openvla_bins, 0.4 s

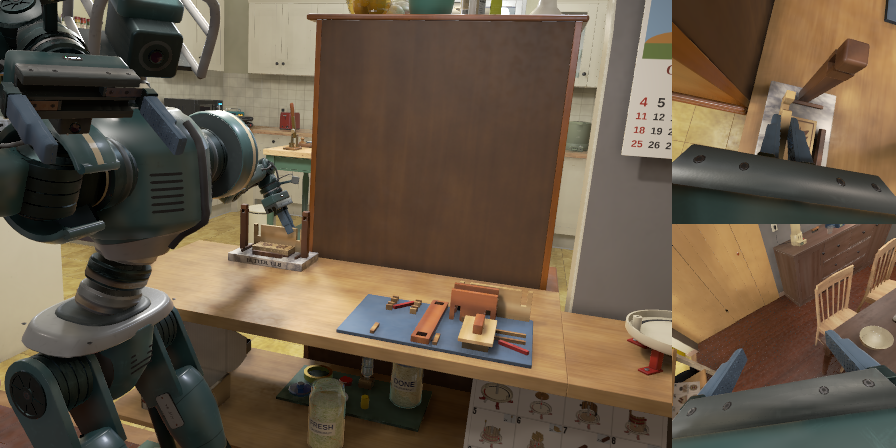R -199 -73 517, 61 65 -46, -69 15 -71, 110. L -143 17 1811, 44 90 4, -33 20 -92, 11. Base. Camera 1324, 5 -97 -22

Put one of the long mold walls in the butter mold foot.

128 128 128 128 128 128 255 128 130 129 128 128 128 0 128 128 128
